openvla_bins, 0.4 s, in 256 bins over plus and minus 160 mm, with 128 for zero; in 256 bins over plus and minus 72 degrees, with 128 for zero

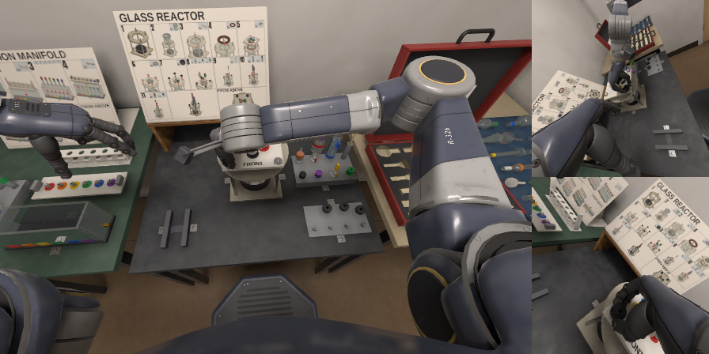R -102 -44 551, 0 53 85, -47 -75 47, 19, tips 11 29 124, 25 62 125, 7 63 124, -10 43 56, -22 42 51. L -322 -32 398, 0 54 84, -86 43 -27, 96, tips 15 11 123, 24 -105 124, 6 -105 125, -10 -40 66, -22 -39 59. Base. Camera 612, 0 -54 -84

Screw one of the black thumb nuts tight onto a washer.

128 128 128 128 131 133 10 129 131 126 128 127 128 128 127 128 128 128 128 128 128 128 128 128 128 128 128 128 255 128 128 128 128 128 128 128 128 128 128 128 128 128 128 128 128 128 128
